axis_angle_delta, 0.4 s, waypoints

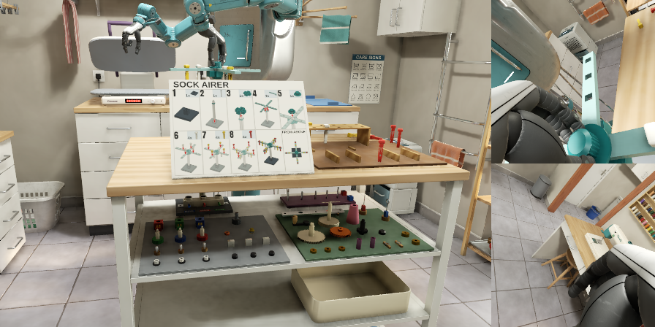R 377 -421 1235, 5 0 -100, 100 0 5, 27, tips 15 18 124, 15 76 125, 6 44 75. L 429 159 1193, 0 -1 -100, 100 2 0, 25, tips 15 -28 124, 23 -69 126, 6 -66 125. Base. Camera 1550 1126 1208, -78 -57 -27, -59 80 2

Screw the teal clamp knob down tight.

right position: 0.0 0.0 0.0; gripper: 2.7; thumb: 0.0 0.0 0.0; middle: 0.0 0.0 0.0
left position: 0.0 0.1 0.0; rotation: 0.20 -0.16 -0.97 2.1; gripper: 3.1; thumb: 0.0 0.4 0.0; index: 0.0 -0.3 0.0; middle: 0.0 -0.4 0.0
base: 0.0 0.0 0.0
